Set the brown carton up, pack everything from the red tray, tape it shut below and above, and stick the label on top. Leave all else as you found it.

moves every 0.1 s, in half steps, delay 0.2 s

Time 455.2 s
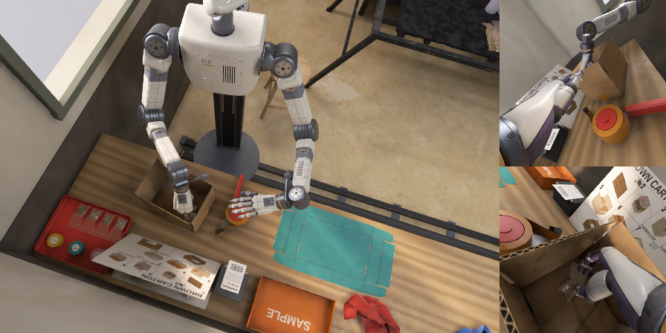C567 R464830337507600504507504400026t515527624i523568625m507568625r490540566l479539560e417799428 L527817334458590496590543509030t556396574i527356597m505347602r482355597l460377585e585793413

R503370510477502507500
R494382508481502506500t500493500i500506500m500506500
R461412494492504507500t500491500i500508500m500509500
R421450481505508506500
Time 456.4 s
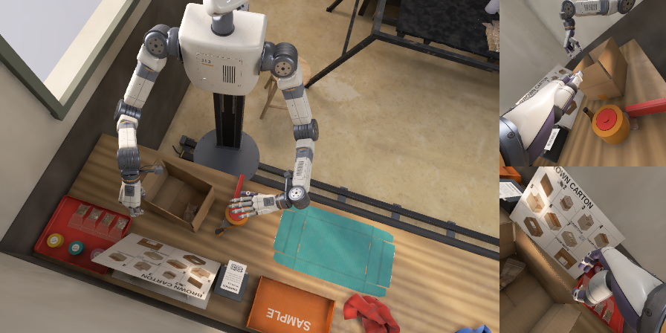C567 R413800329502600503488503401044t515518624i523576625m507577625r490540566l479539560e395786424 L527816334458590496590543509030t556396574i527356597m505347602r482355597l460377585e585793413

R368544497499510496500
R371548500497510497500
R376554504496510498500
R379558507493510501500
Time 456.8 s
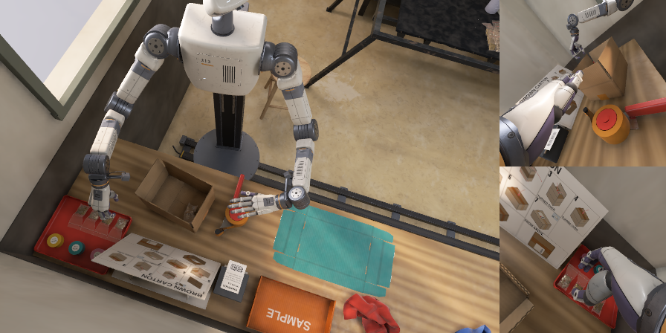C567 R385809328506600503480505402044t515518624i523576625m507577625r490540566l479539560e387783429 L527816334458590496590543509030t556396574i527356597m505347602r482355597l460377585e585793413

R380564511493508504500
R386568514494508505500
R387574516494508508500
R395574516494508511500
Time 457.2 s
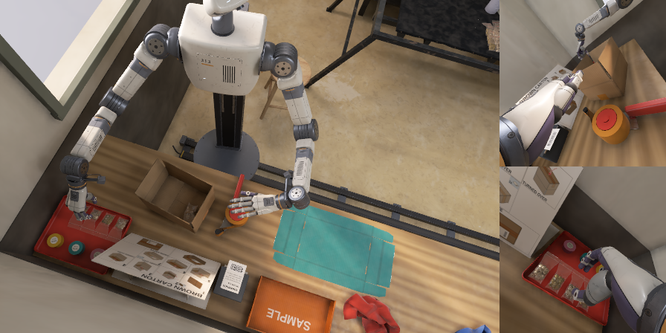C567 R359823330506600499474500403044t515518624i523576625m507577625r490540566l479539560e383781432 L527816334458590496590543509030t556396574i527356597m505347602r482355597l460377585e585793413

R417562514495506510500
R441546511497504508500
R473524505
hold
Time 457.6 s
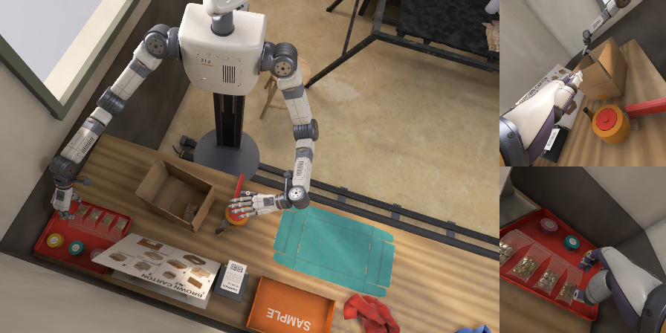C567 R340836333500600495470495405044t515518624i523576625m507577625r490540566l479539560e383779431 L527816334458591496590542509030t556396574i527356597m505347602r482355597l460377585e585793413

hold
hold
hold
hold
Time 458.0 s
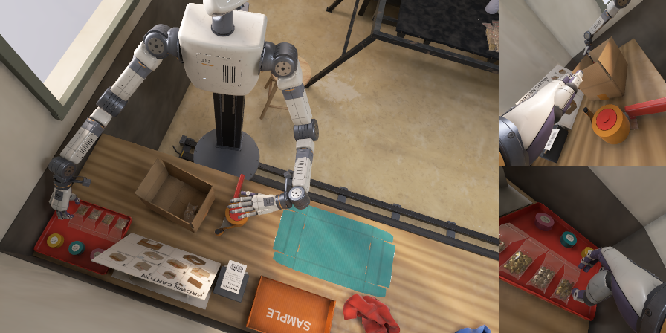C567 R339837333499600495470495405044t515518624i523576625m507577625r490540566l479539560e383779430 L527816334458591496590543509030t556396574i527356597m505347602r482355597l460377585e585793413

hold
R502500499
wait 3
R500512497
R500526497
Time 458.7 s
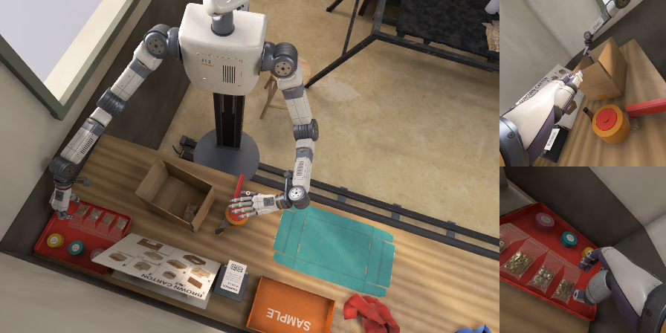C567 R339837333499600495470495405044t515518624i523576625m507577625r490540566l479539560e383779430 L527816334458591496590543509030t556396574i527356597m505347602r482355597l460377585e585793413

R500544494
R498552494
R498550494
R500542497
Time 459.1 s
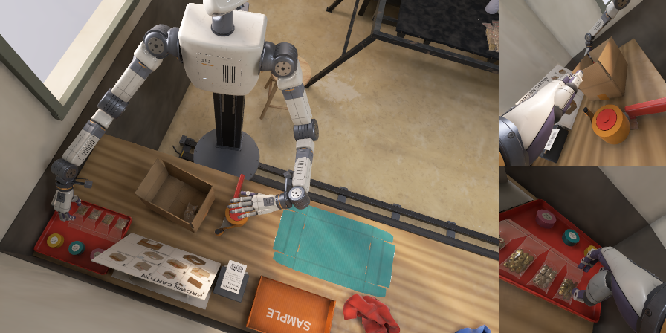C567 R339844332499600495470495405044t515518624i523576625m507577625r490540566l479539560e385779426 L527816334458591496590543509030t556396574i527356597m505347602r482355597l460377585e585793413

R500528500
R500518500
hold
hold
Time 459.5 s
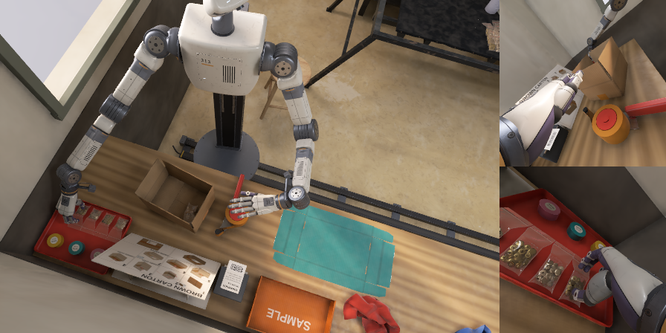C567 R339851331499600495470495405043t515518624i523576625m507577625r490540566l479539560e387778421 L527816334458591496590543509030t556396574i527356597m505347602r482355597l460377585e585793413

R500506500t501499500
Rt501505500i500496500m500495500
hold
hold
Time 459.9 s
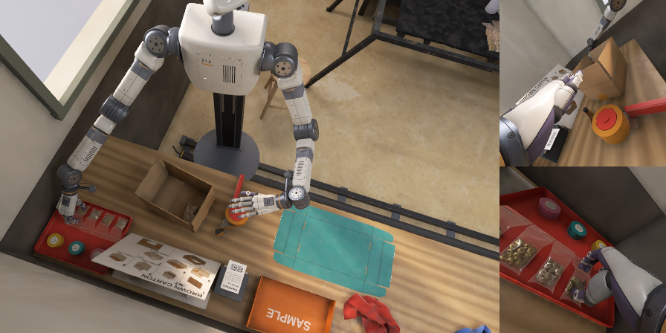C567 R339852331499600495470495405044t515518624i523576625m507577625r490540566l479539560e387778421 L527816334458590496590543509030t556396574i527356597m505347602r482355597l460377585e585793413

Rt500505500i500497500m500495500
Ri500497500
Rt501500500m500495500
Ri500497501m500495500
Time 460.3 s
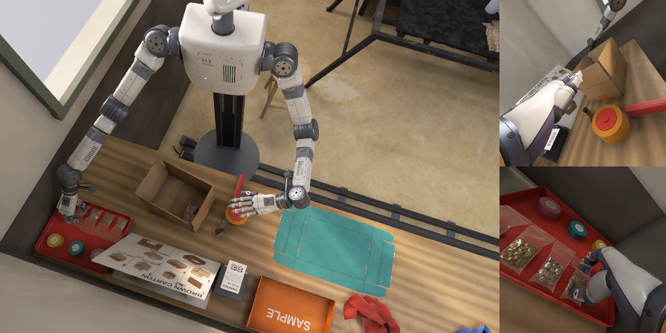C567 R339852331499600495470495405036t515520624i523571625m507570625r490540566l479539560e387778421 L527816334458590496590543509030t556396574i527356597m505347602r482355597l460377585e585793413

Rt501500500i500497501m500495500
Ri500496500m500495500
Ri500494500m500495500
Ri500494500m500495500
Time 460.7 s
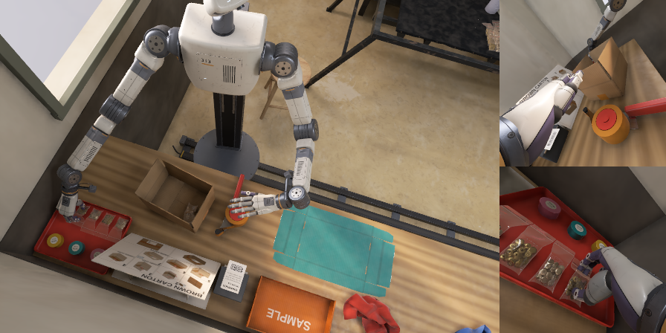C567 R339852331499600495470495405032t515519624i523568626m507565625r490540566l479539560e387778421 L527816334458590496590543509030t556396574i527356597m505347602r482355597l460377585e585793413

Rm500495500
Ri500494500m500495500
Ri500494500m500495500
Ri500494500m500495500
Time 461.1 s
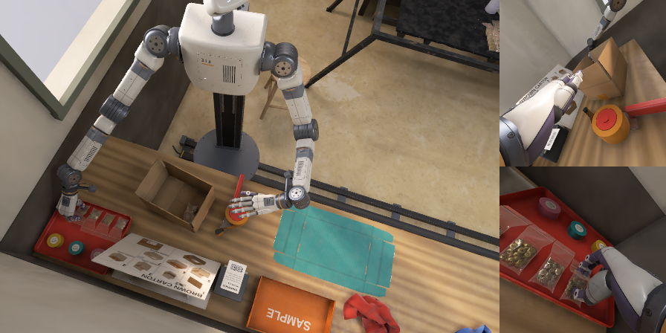C567 R339852331499600495470495405027t515519624i523562626m507559625r490540566l479539560e387778421 L527816334458590496590543509030t556396574i527356597m505347602r482355597l460377585e585793413

Ri500493500m500494500
Ri500493500m500494500
Ri500493499m500494500
Ri500493498m500494499
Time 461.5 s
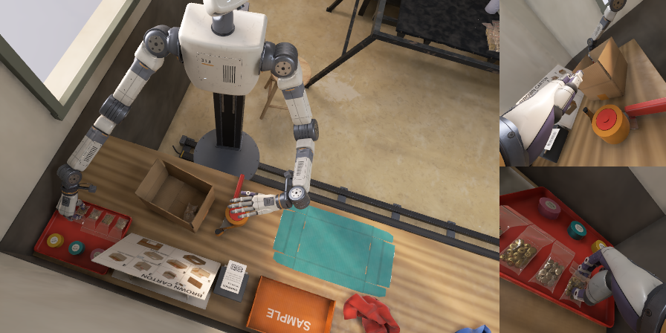C567 R339852331499600495470495405020t515519625i524555626m507553626r490540566l479539560e387778421 L527816334458590496590543509030t556396574i527356597m505347602r482355597l460377585e585793413

Rt501510499i499496498m499497498r500500499l500500499
Rt501516498i498495498m499495497r500500497l500500498
Rt501521496i498494498m499494496l501500497
Rr500500497
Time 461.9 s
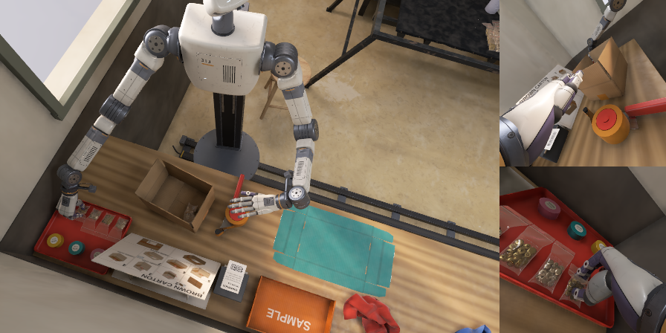C567 R339852331499600495470495405012t515521625i523548624m506548625r490540566l479539559e387778421 L527816334458590496590543509030t556396574i527356597m505347602r482355597l460377585e585793413

Rt501514496i499494497m499495498r500500497l501501497
Rt501513497m499495499r500500497
Ri498494498r500500497l500500498
Rm500495498r500500497l500500498
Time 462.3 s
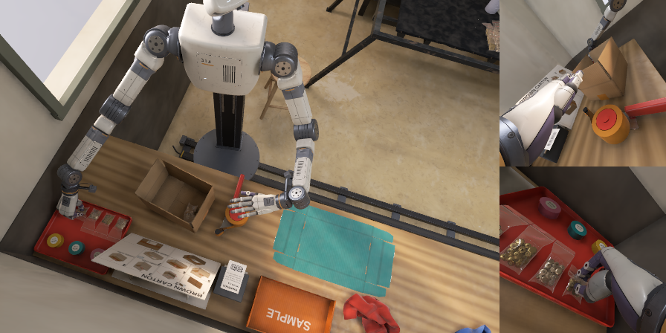C567 R339852331499600495470495405001t515529623i523546624m506545623r490540562l479539556e388778421 L527816334458590496590543509030t556396574i527356597m505347602r482355597l460377585e585793413

Rt501514496l500500498
Rr500501497l500501498
Rl500501498
R500494500
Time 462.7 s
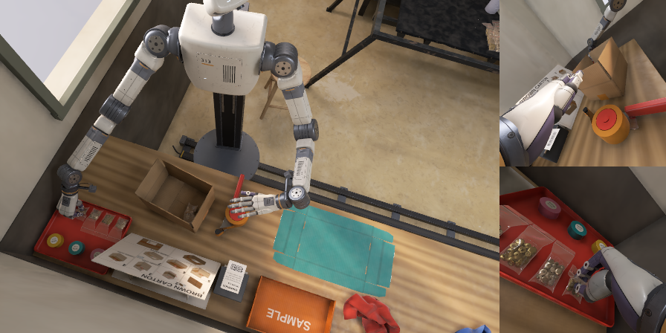C567 R339852331499600495470495405001t515529624i523545624m506544624r490540559l479540553e387778421 L527816334458590496590543509030t556396574i527356597m505347602r482355597l460377585e585793413

R500480500r499501499l500501499
R498452501
R500420500r499501499l500501499
R520396499500498497500r500501499
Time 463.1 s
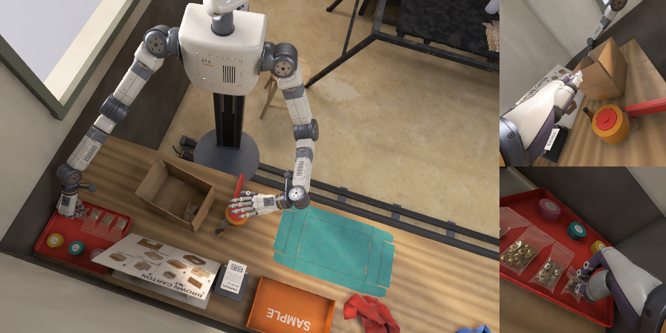C567 R339849331499600495470495405000t515530624i523545624m506544624r490541557l479541551e386779425 L527817334458591496590543509030t556396574i527356597m505347602r482355597l460377585e585793413

R547390499501498492500r500502499
R571392500501498489500
R587396499504498489500
R598400497505500490500
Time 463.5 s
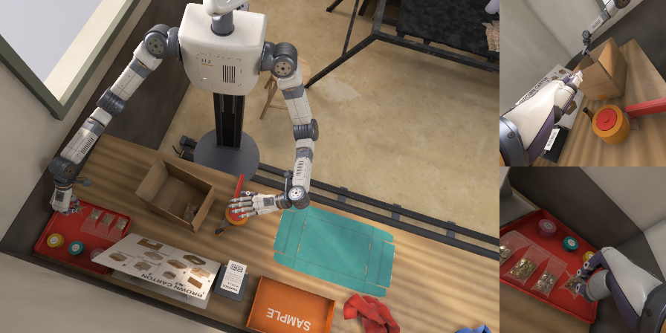C567 R345827331502600495470496405000t515530624i523545624m506544624r490543556l478542551e382780433 L527816334458590496590543509030t556396574i527356597m505347602r482355597l460377585e585793413

R602406499505502493500
R609410501t501514497
R615414501503502500500
R619424503501504504500
